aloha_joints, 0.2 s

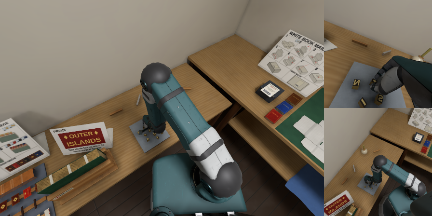R joints -34 62 124 -46 26, 419 275 43, -6 28 -96, 97 23 0, 7, tips 15 31 125, 15 63 126, 7 43 74. Torso joints 785. Base. Head -2 58. Camera 9 171 923, 53 -2 -85, -3 -100 0
[-0.592, 1.083, 2.159, -0.800, 0.458, 0.07, 0.015, 0.031, 0.125, 0.015, 0.063, 0.126, 0.007, 0.043, 0.074, 0.785, 0.000, 0.000, 0.000, -0.034, 1.011]

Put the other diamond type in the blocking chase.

[-0.591, 1.091, 2.155, -0.807, 0.461, 0.00, 0.015, 0.036, 0.125, 0.016, 0.056, 0.126, 0.007, 0.043, 0.074, 0.785, 0.000, 0.000, 0.000, -0.033, 1.011]
